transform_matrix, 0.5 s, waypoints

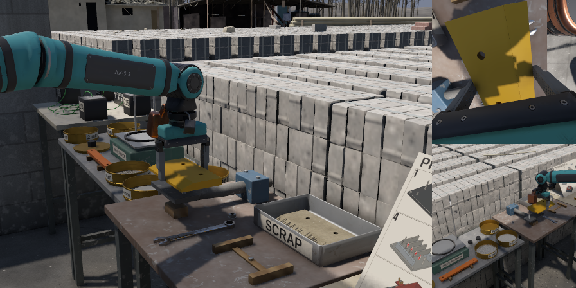R 659 245 140, 0 0 -100, -100 -7 0, 104. Camera 252 -833 511, 40 88 -25, 91 -42 -1
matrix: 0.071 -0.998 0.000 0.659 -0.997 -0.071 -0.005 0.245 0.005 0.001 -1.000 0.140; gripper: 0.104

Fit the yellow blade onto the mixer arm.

matrix: 0.072 -0.997 -0.002 0.643 -0.997 -0.072 0.002 0.317 -0.002 0.002 -1.000 0.128; gripper: 0.094
